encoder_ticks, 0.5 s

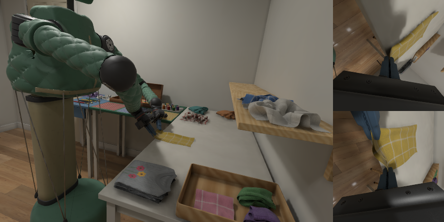R joints 78 14 -123 120 -160 89 39, 571 83 804, 70 1 -72, 71 -7 70, 2. L joints 12 58 -46 125 -130 36 103, 569 179 804, 42 -63 -65, 60 -34 72, 2. Torso joints 754. Base. Camera 931 -849 1213, -29 92 -25, 94 32 8
2938,2204,645,3412,230,3062,2491,2,2185,2714,1520,3473,570,2455,3224,2,754,0,0,2048

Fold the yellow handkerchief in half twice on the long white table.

2972,2238,692,3415,335,2987,2434,5,2261,2702,1515,3477,630,2584,3279,0,755,0,0,2048
